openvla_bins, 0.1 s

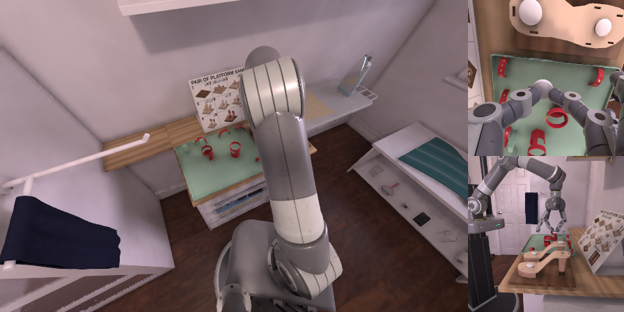R 96 -179 839, 0 58 82, 49 71 -50, 9, tips 0 -19 175, 30 95 176, 0 13 177, -30 98 176. Camera 757, 0 -57 -82

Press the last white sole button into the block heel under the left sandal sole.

148 118 136 129 129 129 0 128 128 128 128 128 128 128 128 128 128 128 128
